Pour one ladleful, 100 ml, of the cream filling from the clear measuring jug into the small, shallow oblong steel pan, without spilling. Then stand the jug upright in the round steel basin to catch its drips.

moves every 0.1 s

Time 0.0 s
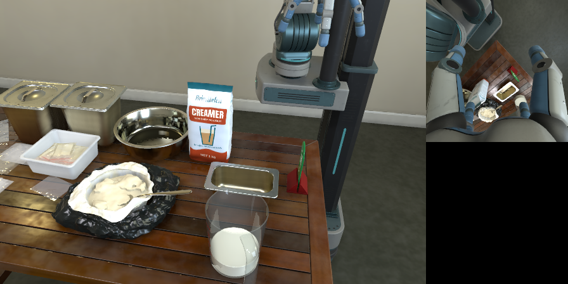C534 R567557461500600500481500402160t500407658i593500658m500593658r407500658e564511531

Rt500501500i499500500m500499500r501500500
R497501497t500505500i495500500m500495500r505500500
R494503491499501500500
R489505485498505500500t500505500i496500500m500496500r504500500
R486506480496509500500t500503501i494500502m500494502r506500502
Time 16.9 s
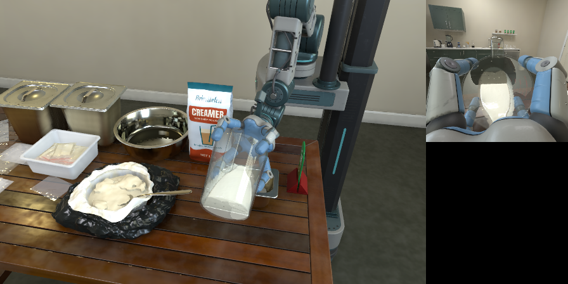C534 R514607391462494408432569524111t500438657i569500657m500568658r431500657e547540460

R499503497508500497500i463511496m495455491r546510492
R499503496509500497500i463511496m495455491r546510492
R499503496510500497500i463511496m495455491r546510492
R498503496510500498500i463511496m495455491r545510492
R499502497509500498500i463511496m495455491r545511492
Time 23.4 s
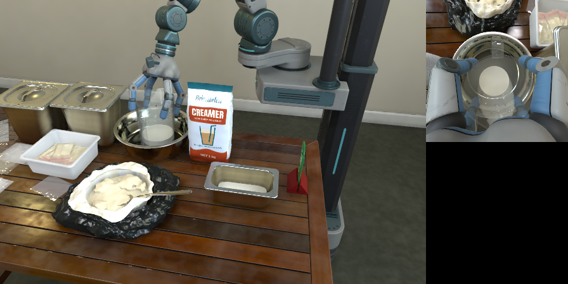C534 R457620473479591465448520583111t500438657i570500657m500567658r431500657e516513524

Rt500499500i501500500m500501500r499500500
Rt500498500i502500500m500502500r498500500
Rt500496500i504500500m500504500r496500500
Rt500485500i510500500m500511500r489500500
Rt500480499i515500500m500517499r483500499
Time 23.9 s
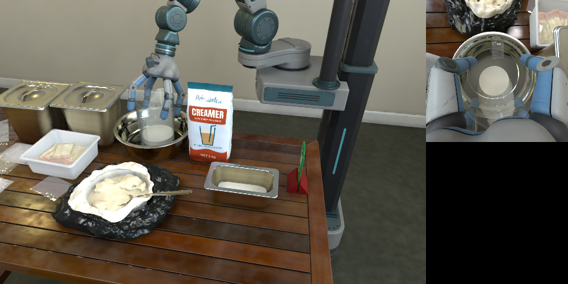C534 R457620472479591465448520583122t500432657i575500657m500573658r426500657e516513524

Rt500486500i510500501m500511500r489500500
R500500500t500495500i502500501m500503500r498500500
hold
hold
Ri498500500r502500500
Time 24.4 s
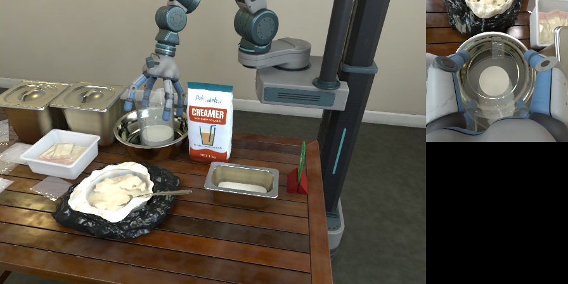C534 R457620472479591465448520583145t500418657i582500658m500582658r418500657e516513524

hold
hold
R502494503
R503486506
R506474510
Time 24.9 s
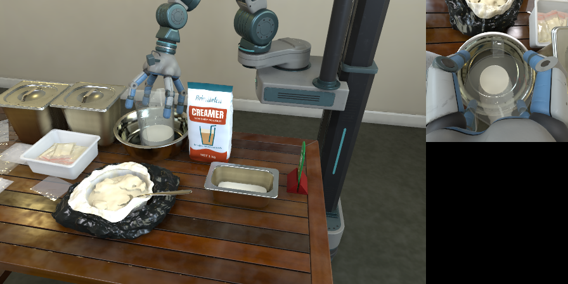C534 R458618473479591465448520583145t500418657i581500658m500582658r419500657e518512525

R507465513
R508455514500500499500
R508450513
R506451511
R504457508
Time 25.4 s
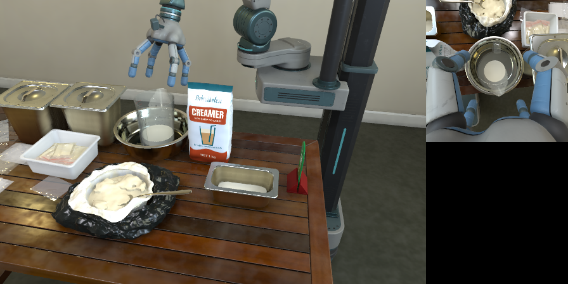C534 R462595480479591465448520583145t500418657i581500658m500582658r419500657e533509535

R503468505
R502479503
R500489502
hold
R500500500
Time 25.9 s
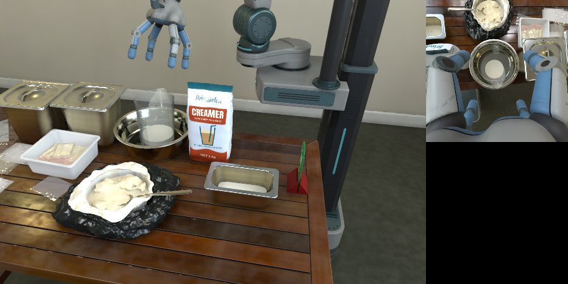C534 R463585482480591465448520583145t500418657i581500658m500582658r419500657e537509537

hold
hold
hold
hold
hold
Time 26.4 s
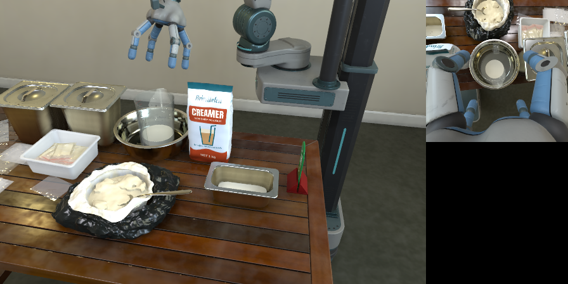C534 R463585482480592465448520583145t500418657i581500658m500582658r419500657e537509537

hold
hold
hold
hold
hold
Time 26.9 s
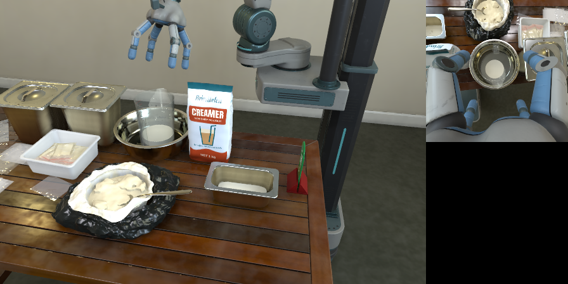C534 R463585482480592465448520583145t500418657i581500658m500582658r419500657e537509537

hold
hold
hold
hold
hold
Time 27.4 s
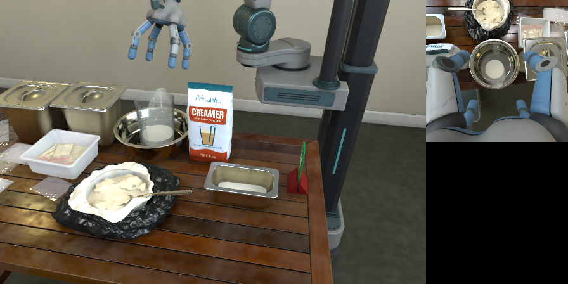C534 R463585482480592465448520583145t500418657i581500658m500582658r419500657e537509537

done
